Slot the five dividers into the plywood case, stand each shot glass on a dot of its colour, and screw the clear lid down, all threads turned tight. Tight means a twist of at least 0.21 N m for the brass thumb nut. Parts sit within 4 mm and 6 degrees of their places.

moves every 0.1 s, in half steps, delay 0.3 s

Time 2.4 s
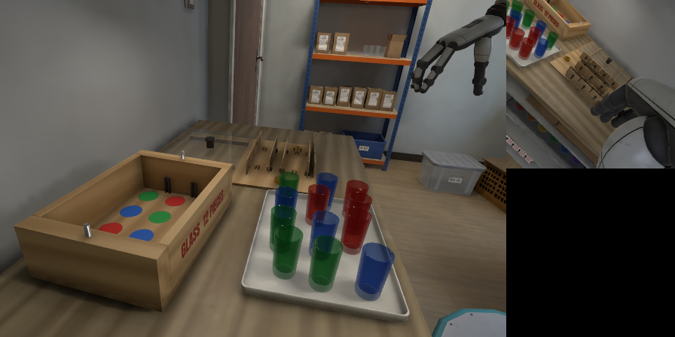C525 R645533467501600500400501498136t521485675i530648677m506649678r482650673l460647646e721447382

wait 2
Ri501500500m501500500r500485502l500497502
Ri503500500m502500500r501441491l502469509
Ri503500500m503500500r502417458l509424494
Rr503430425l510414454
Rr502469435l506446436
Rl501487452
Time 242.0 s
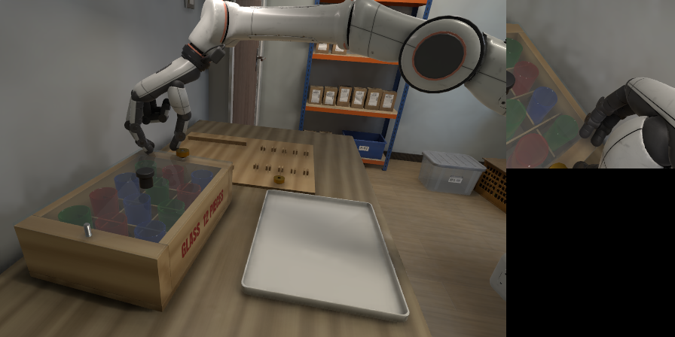C525 R455566414501600499402500482034t521540676i534595678m509595678r486557594l470555584e573506369

R535496460
R517496478
hold
hold
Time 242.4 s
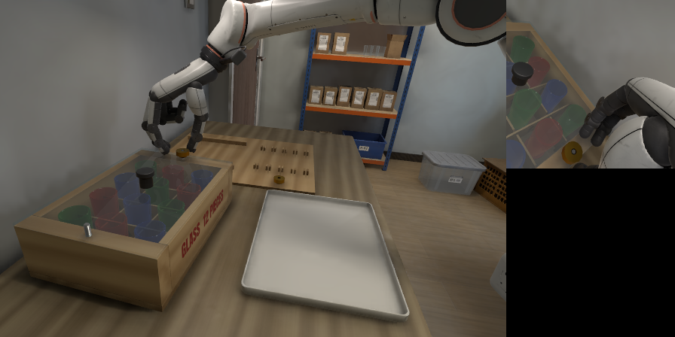C525 R463566413500600499402500482036t521538677i534595678m509595678r486557594l470555584e582488365

hold
hold
R503504497i500501500
R501508497t501504499i499499500m500498499r500500499
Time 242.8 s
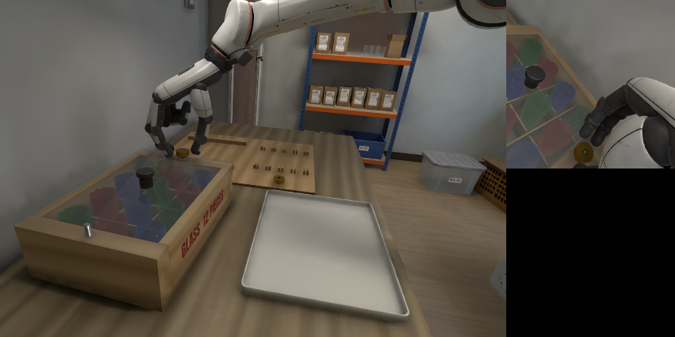C525 R466566409500600500402500482036t521538676i534595678m509595678r486557594l470555584e583485364

R501506497t501501500i500499500m500499500r500501500
Rt501504500i500499500m500499500r500500499
Rt501508498i500497499m500497499r500501496l501501497
Rt500499500i500500501m500501500r500500501l501500500
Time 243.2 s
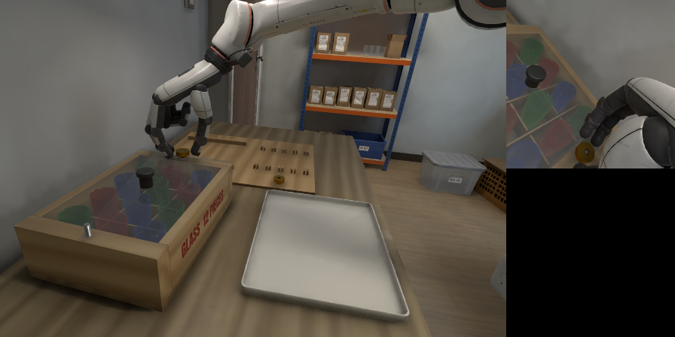C525 R467566409500600499402500481036t521538676i534596678m509595678r486557594l470555584e583485364

Rt500501501i500499501m500498501r500500502
R501498497t500498501i500502501m500501501r500500502
R504494498t500504499i500500499m500498499r500500498l500500499
Rt501509497i499497498m500496498r500500496l500500496
R502494499t501514496i499493498m500492497r500500496l501500496
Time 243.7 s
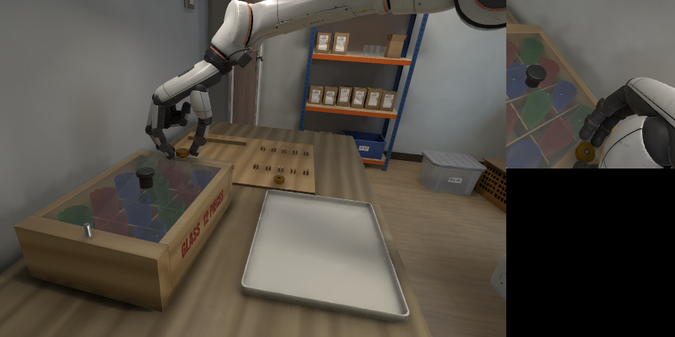C525 R466567409501600499402500481031t521541676i533592678m509594678r486557594l470555584e583485364

Rr500500496l501501496
Rt501511498m500497500r500500496l501501496
Rr500501496
Rt501512498i500498500m499498500r500501496l500501497
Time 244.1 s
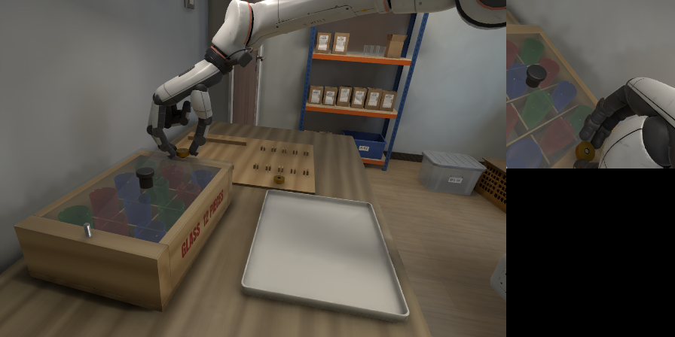C525 R467566409501600499402500481024t522544675i533590676m509589676r486557590l470555581e583485364

R498494496500506500500t501512497i500497500m499496499r500501496l500501497
R498496496500520500500t501513497i500496500r499501496l500501497
R498496496501536502500r499501496l500501497
R499496498501546502500m500496499r499501497l500501498
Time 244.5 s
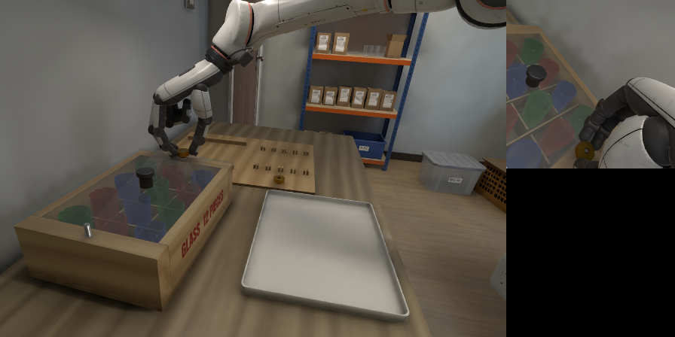C525 R467566409500600499402500481022t522545676i533589677m509588676r486558585l470557577e583485364

R499496498500550500500t502514496r500502498l500501499
R499496498502550499500l500501499
R499496498503546501500r500502499
R499496498503542501500
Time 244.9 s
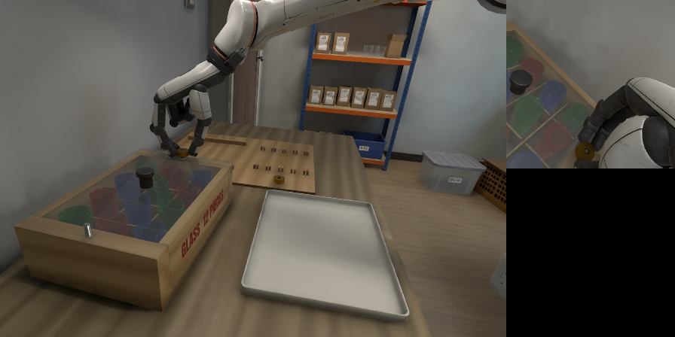C525 R467566409500600499400500501021t521545676i533587677m508587677r486558581l469558573e586479359

R499496498502542499500
R499498498502544499500
R499498498502546499500
R499498498502548499500
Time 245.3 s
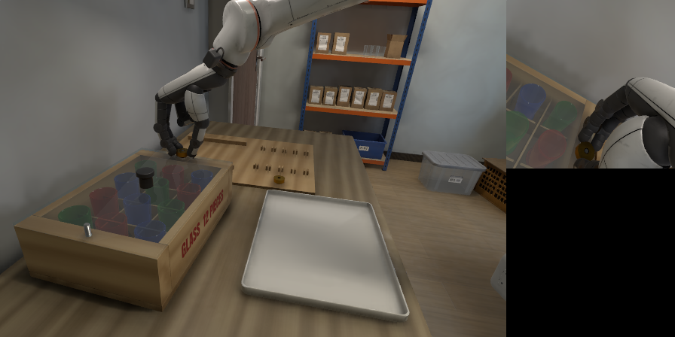C525 R467566409499600498408500539021t521545676i533588677m508587677r486561579l469559572e588474354

R500498500504546498500
R498498501504540498500
R498498501502530499500t501507498i500498499m500498499
Rt500501500i500501500m500501500
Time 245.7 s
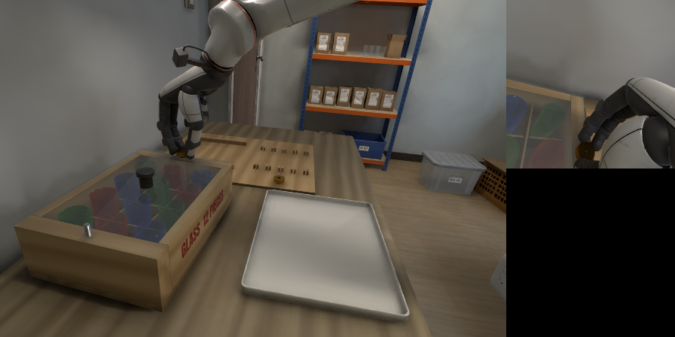C525 R467566408499600498427501568021t521545676i533588677m508587677r486561579l469559572e586473349

Rt500499500
Rt501499500i500502500m500502500
Rt501499500i500503500m500502500
Rt501499500i500502500m500502500
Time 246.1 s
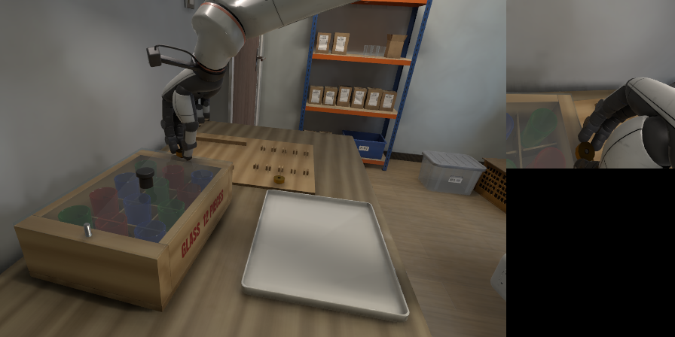C525 R467566408499600499443500582022t521544676i533588677m508587677r486561579l469559572e584475347

hold
Rm500501500
R503498501500494500500t500498499i500502500m500502500
R503496501500484500500
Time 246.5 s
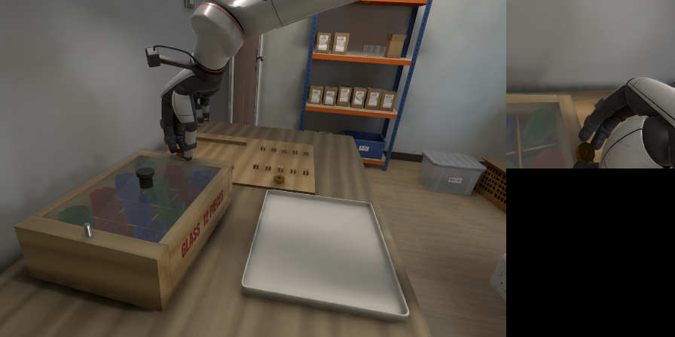C525 R466566408499600499443500582027t521541676i533590677m508589677r486561579l469559572e583475347

R502496499500470500500
R502498499500456500500t500499500m500502500r500500504l501498504
R502498499500452500500t500499501i500501501m500502501r500498505l500498505
R503496501499454503500i500502501m500502501r500497510l500497508
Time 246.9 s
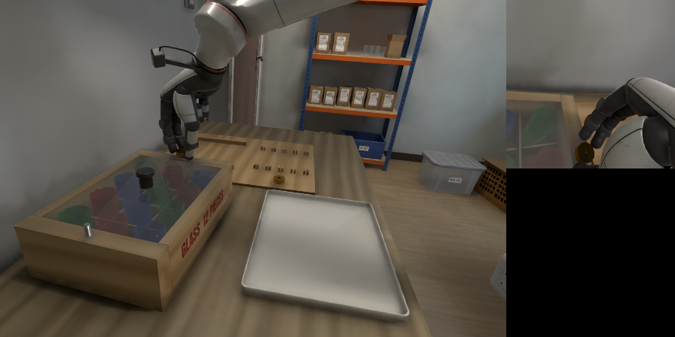C525 R466566409500600500436500577031t521539676i533592677m508592677r486561579l469559572e584475348

R502494499499456503500l501498506
R502496499499460503500r500500505l501500504
R501496497499460503500r500500503l501500502
R502496499499458503500r500500503l501500503
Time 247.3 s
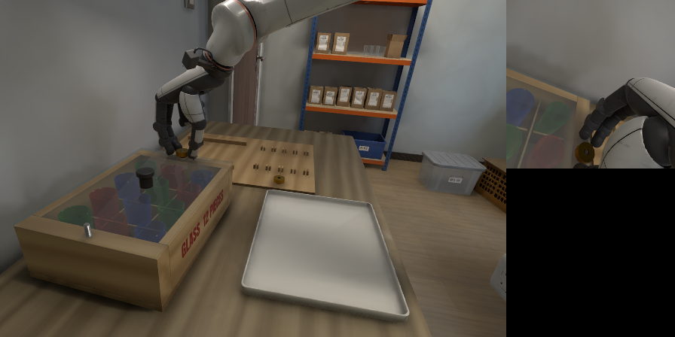C525 R467566409501600500413501550034t521538676i533594678m509594678r486558588l469556579e587474351

R502496499498456501500
R502498499498452501500r500499502
R502498499496446502500l500500501
R502498499496440502500
